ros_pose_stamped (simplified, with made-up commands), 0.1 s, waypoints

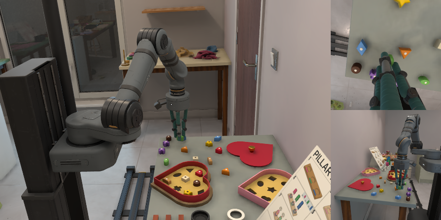R 361 301 57, 0 1 -100, 85 -53 0, 24. Base. Camera 404 -950 696, -7 92 -38, 100 5 -6
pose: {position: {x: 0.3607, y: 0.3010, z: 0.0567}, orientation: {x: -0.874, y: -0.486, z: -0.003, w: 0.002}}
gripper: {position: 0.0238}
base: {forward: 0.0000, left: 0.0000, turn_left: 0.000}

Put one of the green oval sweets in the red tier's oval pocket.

pose: {position: {x: 0.3569, y: 0.2123, z: 0.0749}, orientation: {x: -0.792, y: -0.610, z: 0.000, w: -0.002}}
gripper: {position: 0.0209}
base: {forward: 0.0000, left: -0.0005, turn_left: 0.000}
